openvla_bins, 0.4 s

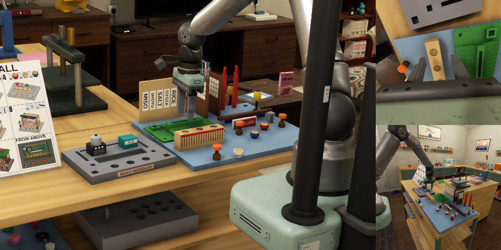R -7 -36 1743, -8 94 33, -43 -33 84, 50. Base. Camera 701, 4 -94 -35

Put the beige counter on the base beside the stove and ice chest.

164 149 149 133 118 116 116 128 128 128
